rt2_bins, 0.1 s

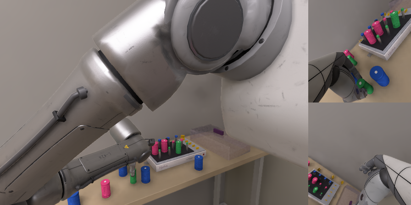R 485 -179 530, 0 0 -100, 100 0 0, 104, tips 9 -10 133, 25 112 135, 7 113 135, -11 113 131. L 488 200 58, 0 0 -100, -95 30 0, 12, tips 15 -30 134, 16 -69 136, 7 -47 80, -11 -43 71. Base. Camera -109 379 466, 88 -42 -21, -43 -90 -2

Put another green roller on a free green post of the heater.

0 128 128 128 128 128 128 0 128 128 128 128 128 128 128 128 128 128 128 128 129 127 140 128 128 123 255 129 125 127 129 131 127 128 128 125 128 128 126 128 128 128
